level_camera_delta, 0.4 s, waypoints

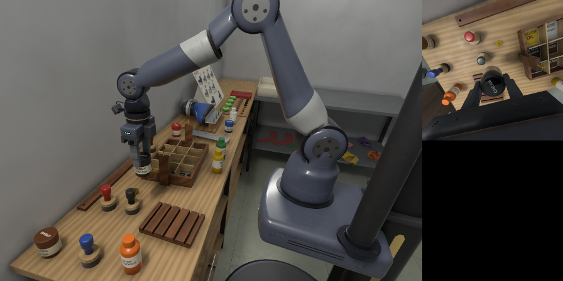R -190 374 606, 0 100 0, 24 0 97, 49. Base. Camera 564, 2 45 89, 100 -5 0

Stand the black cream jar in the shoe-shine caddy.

R588462620500500500490 B500500500
